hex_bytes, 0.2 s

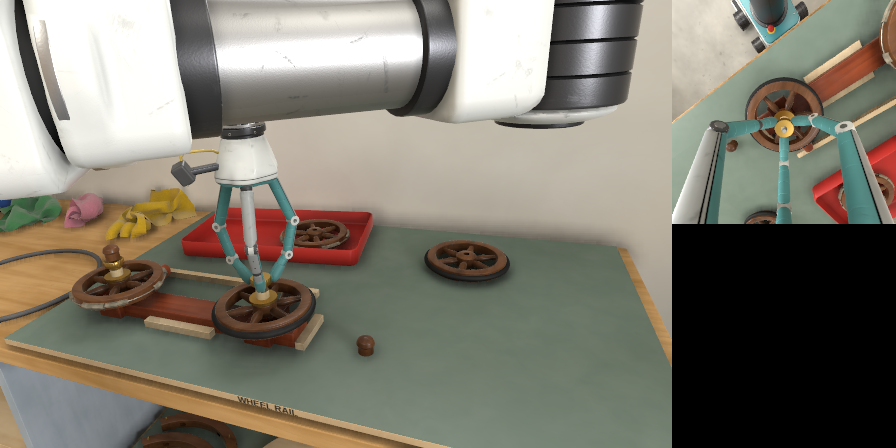R -123 308 563, 0 100 0, -10 0 99, 24, tips 0 -18 199, 17 9 199, -16 9 199. Base. Camera 415, -2 38 92, 100 6 0

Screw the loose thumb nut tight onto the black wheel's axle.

8068097F6809817C6AF27800800800800800800800800800800800800
